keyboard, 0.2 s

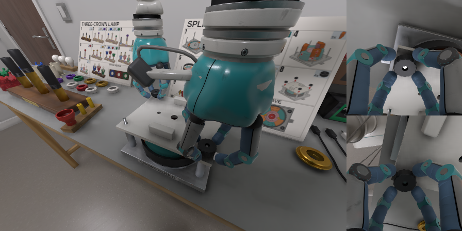R 53 146 110, 0 100 0, 80 0 61, 32, tips 0 -23 123, 23 0 123, 0 23 123, -23 0 123. L -49 147 294, 1 100 0, 82 0 57, 33, tips 0 23 123, 23 0 123, 0 -23 123, -23 0 123. Base. Head 0 38. Camera 251, 0 62 78, 100 0 0

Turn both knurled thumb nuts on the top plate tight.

R> q23 x1 L> r1 k1 q23 x1
